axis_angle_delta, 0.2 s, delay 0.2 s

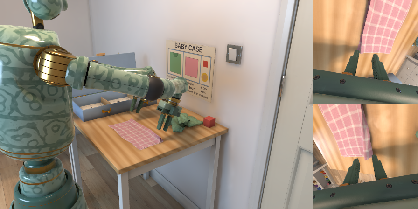R 516 -186 64, -43 0 -90, 90 0 -43, 30. L 516 72 66, -42 0 -91, -91 -1 42, 30. Base. Camera -112 -1049 592, 53 77 -36, 82 -57 0

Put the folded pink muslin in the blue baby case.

right position: 0.1 0.1 2.6; rotation: -0.33 -0.35 -0.88 10.7; gripper: 3.4
left position: -1.6 0.0 2.4; rotation: 0.26 -0.56 0.78 12.0; gripper: 3.4
base: 0.0 0.0 0.0
